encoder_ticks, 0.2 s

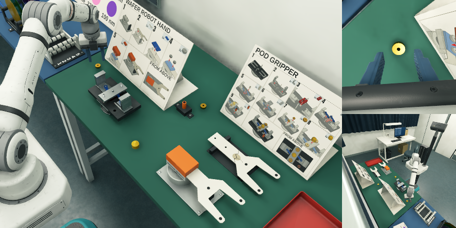R joints -38 63 65 0 53 161, 598 425 54, -1 -1 -100, 85 -53 0, 46. Torso joints 605. Base. Camera 24 -737 1142, 42 49 -76, 75 -66 0
1612,2762,2790,2049,2648,3874,46,605,0,0,2048

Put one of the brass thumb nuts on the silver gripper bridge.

1611,2768,2787,2049,2644,3875,46,605,0,0,2048
